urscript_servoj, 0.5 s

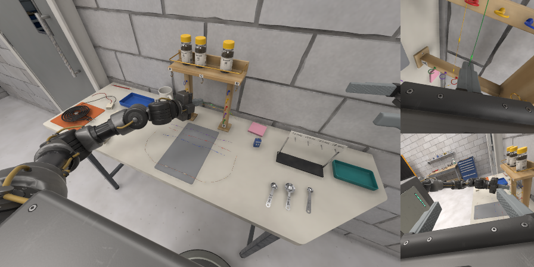R joints 58 44 -13 111 -66 40 -95, 463 -175 406, -8 99 -7, 99 7 -9, 110. L joints 42 49 -46 112 -16 -35 -15, 666 238 172, 89 -38 -25, 27 0 96, 0. Torso joints 729. Camera 125 29 575, 64 25 -72, 36 -93 0
servoj([1.0124, 0.7746, -0.2294, 1.9414, -1.1440, 0.7003, -1.6502]) # right
rq_move(0) # right
servoj([0.7337, 0.8548, -0.7997, 1.9594, -0.2843, -0.6088, -0.2566]) # left
rq_move(255) # left
set_torso([0.729])

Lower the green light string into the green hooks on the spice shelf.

servoj([1.0127, 0.7744, -0.2301, 1.9406, -1.1443, 0.7003, -1.6509]) # right
servoj([0.8521, 0.7995, -0.8559, 1.7925, -0.6926, -0.5639, 0.0512]) # left
